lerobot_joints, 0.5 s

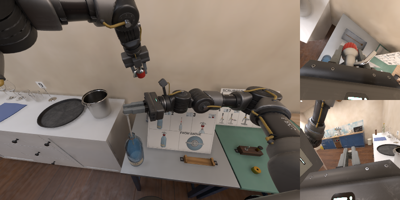R joints 82 40 -89 128 1 8 -96, 394 35 446, -11 99 4, 99 11 -1, 11. L joints 130 -3 -111 70 -64 28 -4, 621 -30 475, 35 -19 -92, 8 -97 23, 43. Torso joints 842. Base. Camera 135 -12 698, 76 -10 -64, -14 -99 0
{"right_j1.pos": 82.1, "right_j2.pos": 40.0, "right_j3.pos": -88.6, "right_j4.pos": 128.4, "right_j5.pos": 0.6, "right_j6.pos": 8.2, "right_j7.pos": -96.4, "right_grip.pos": 10, "left_j1.pos": 129.9, "left_j2.pos": -2.8, "left_j3.pos": -111.1, "left_j4.pos": 69.6, "left_j5.pos": -64.1, "left_j6.pos": 28.4, "left_j7.pos": -3.6, "left_grip.pos": 39, "t1.pos": 842.4, "forward.pos": 0.0, "left.pos": 0.0, "turn_left.pos": 0.0}

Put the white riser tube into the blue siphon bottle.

{"right_j1.pos": 68.6, "right_j2.pos": 39.0, "right_j3.pos": -96.3, "right_j4.pos": 121.7, "right_j5.pos": 4.3, "right_j6.pos": 14.3, "right_j7.pos": -114.3, "right_grip.pos": 0, "left_j1.pos": 129.9, "left_j2.pos": -2.9, "left_j3.pos": -111.1, "left_j4.pos": 69.5, "left_j5.pos": -64.2, "left_j6.pos": 28.4, "left_j7.pos": -3.6, "left_grip.pos": 30, "t1.pos": 842.3, "forward.pos": 0.0, "left.pos": 0.0, "turn_left.pos": 0.0}
